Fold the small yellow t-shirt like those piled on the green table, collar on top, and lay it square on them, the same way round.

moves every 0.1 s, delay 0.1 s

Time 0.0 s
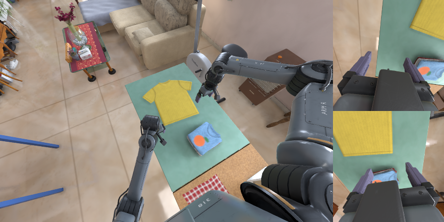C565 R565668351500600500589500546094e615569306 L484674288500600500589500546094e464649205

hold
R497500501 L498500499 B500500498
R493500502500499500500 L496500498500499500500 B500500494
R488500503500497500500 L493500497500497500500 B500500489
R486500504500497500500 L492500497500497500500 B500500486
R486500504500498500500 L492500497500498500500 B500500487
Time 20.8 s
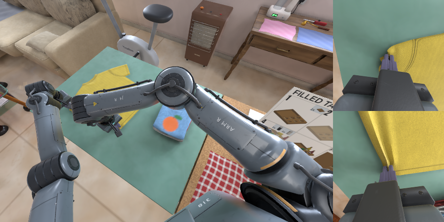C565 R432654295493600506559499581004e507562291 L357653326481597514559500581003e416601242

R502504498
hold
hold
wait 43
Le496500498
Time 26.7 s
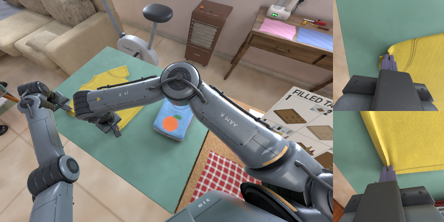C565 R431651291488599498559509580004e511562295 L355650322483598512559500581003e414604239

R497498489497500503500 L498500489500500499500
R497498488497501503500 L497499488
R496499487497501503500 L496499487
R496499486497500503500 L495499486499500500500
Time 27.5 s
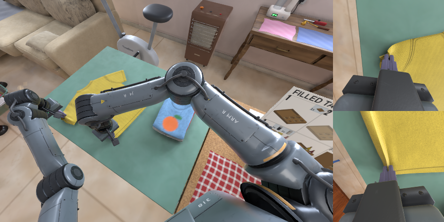C565 R428650279479597490558521579004e514565297 L352649310484598512559500580003e414614232

R494500481497500503500 L495499481499500499500
R494500481497500503500 L494499481
R495499480497500503500e498501498 L494499481
R495499479497500503500 L495500480e501509491
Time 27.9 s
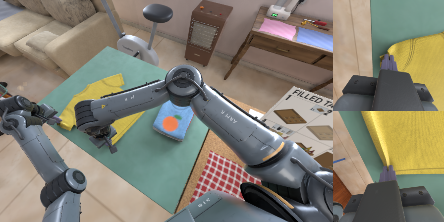C565 R426649271475596486557527577004e513567297 L350649302485598511559500580003e414618228

R494500480497500502500 L494500480499500500500e500513493
R495501480497500502500e497503497 L495502479
R494498481498500503500e497498498 L494498481
R495500482498500502500e496504498 L494500482499500499500
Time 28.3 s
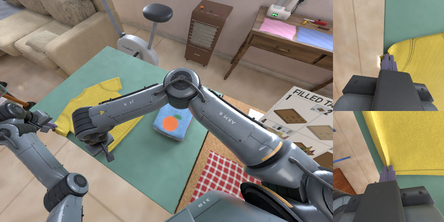C565 R423649262471594482556532576004e512568296 L347648293485598511559500580003e414622225

R495500483498500502500 L495500482
R495500483498500502500 L495500484
R496500484498500502500 L496500485
R496500486 L496500486
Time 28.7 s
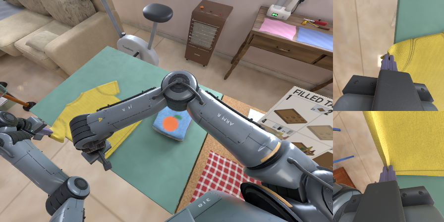C565 R421649254468593479555536575004e510570295 L345648285486599510559500580003e414625222

R497500489499500501500 L497501489
hold
R500500499 L500500499
hold
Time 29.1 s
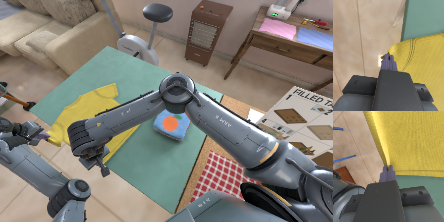C565 R420649249467592478555538575004e509571294 L344648280486599510559500580003e415627220

hold
hold
hold
hold
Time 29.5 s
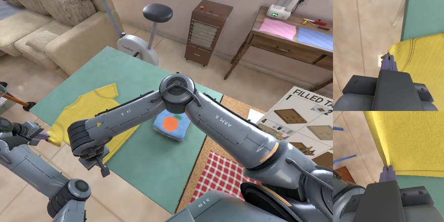C565 R420649249467592478555538575004e509571294 L344648280486599510559500580003e415627220

R500499500499500500500 L501497501
R500498500 L501493502499500500500
R500498501499500501500 L502491503499500501500e499494506
R501498502499500501500 L502491504499500501500
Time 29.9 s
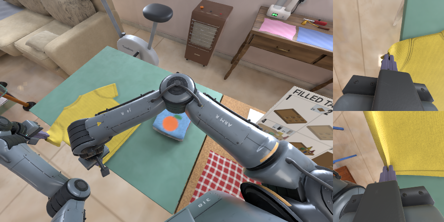C565 R420648249467591477555539574004e509571294 L344646281486599509559501580003e414626220

R501499501498500501500 L503491504499500501500
R501498501 L504491504498500502500
R501498501498500501500 L504490506
R501498502 L504490507499500501500
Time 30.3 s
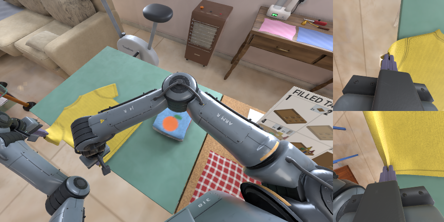C565 R420648250465590475554541573004e511571295 L346642283483598507559504580003e414624222

R501498502498499501500 L506490508498500502500
R502497502498499501500 L507490509498500502500
R503498503498500501500 L508489510498500501500
R502498503497500501500 L508490511498500502500
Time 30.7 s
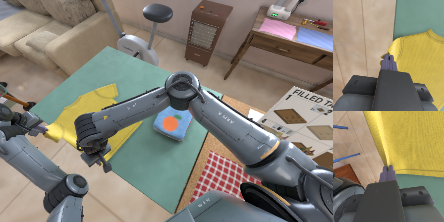C565 R421647251464589472553544573004e513572297 L349638286481598504559508580003e414622224

R502498503 L509491512498500502500
R503498503498500501500 L510492513498500502500
R503499504498500501500 L511492515498500502500
R503499504497499501500 L512494516498501502500
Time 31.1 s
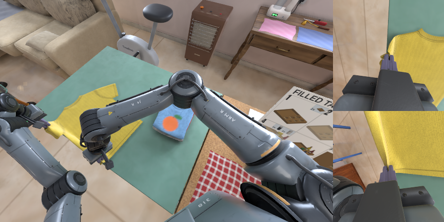C565 R422646252463588469552547571004e516573299 L353634292478597501559512580003e414620227

R503499505497499501500 L512495516498501502500
R504500505498500501500 L512496517498500502500
R504500504498500501500 L513498517498500502500
R503500504497500501500 L513499517498500502500
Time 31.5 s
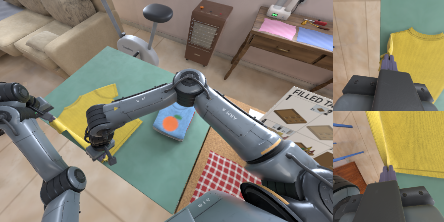C565 R424646254462586466551550570004e519574302 L358632299475597498559517579003e414616230

R503500504497500501500 L513500518498500502500
R504500505497500501500 L513501518498500502500
R504501505497499501500 L513503517498500502500
R503502504498499501500 L513505516498501502500
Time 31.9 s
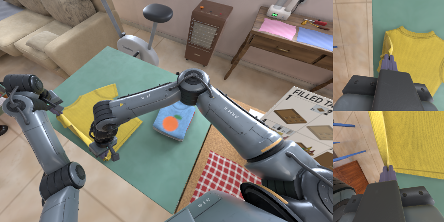C565 R425646256461584462550554568004e522576304 L364632307471596495558522579003e415613234

R503502504498500501500 L512506516498501502500
R503502504498500501500 L511507515498500502500
R503502504498500501500 L511508514498500502500
R502502503497500501500e505502503 L510509513498500502500
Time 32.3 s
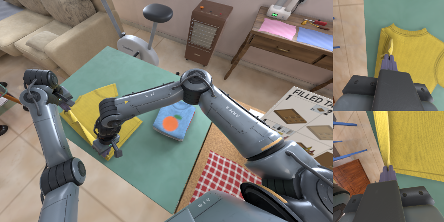C565 R426647258460582460549557566004e525578306 L369635314468594491558526577003e417609238

R502503503497499501500e506500503 L509510512499500502500
R502503503498499501500e505503502 L508510512499500502500
R502503503498500501500e504506502 L508511510498500502500
R502503503498500501500e504505502 L507510509498501502500
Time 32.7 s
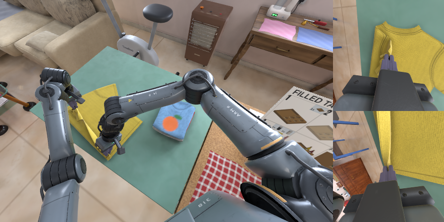C565 R427648259459580456548560564004e527579307 L373640320465593489557530577003e419607241

R502503502498500501500e503505502 L505512507
R501502501498500501500e504503502 L504511506499500501500
R501503501498500501500 L504511505499500502500
R501503501 L504509505499500502500
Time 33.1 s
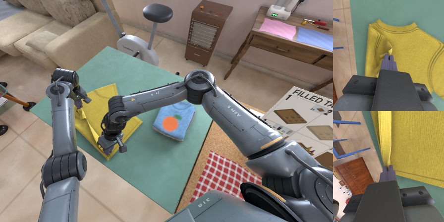C565 R428649260458578454547562563004e529580308 L376644323463592487556534576003e420603244

R501502501499500501500 L503509504499500501500
R501502501498500501500 L502509503499500501500
R500502501 L502509502499500501500
R500502500 L502507502499500501500
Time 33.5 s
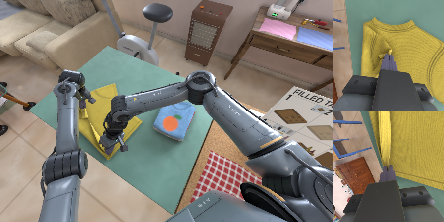C565 R428650261457577452546564561004e531582308 L377648324461591485556536575003e422602245

L500504502
R500501500
hold
hold
R500499500500500500520 L500500499499500500521
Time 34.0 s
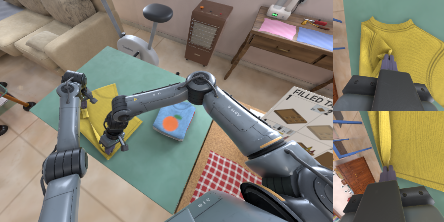C565 R428650261457577452546564561004e531583308 L377650325461591485555537575003e423601246

R500498500 L500499500
R500498500
R500498500 L500498500
R500498500
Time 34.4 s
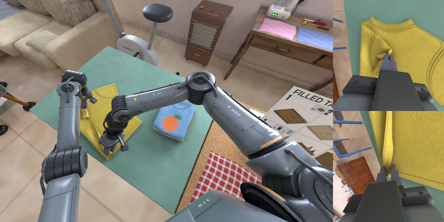C565 R428650261457577452546564561023e531582308 L377650325461590484555538574003e423600247

R500498500 L500499500
R500498500
L500499500
R500499501 L501499500
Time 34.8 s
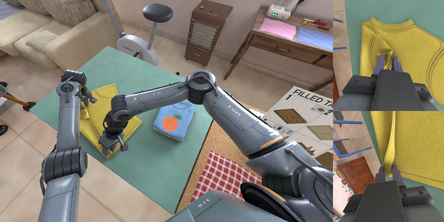C565 R428649261457577452546564561024e531582308 L377649325461590484555537574024e423600247

R501499501 L501499501
R502499501 L501499502
R502498502500500500503 L502498503501500500503
R502497504 L503497504
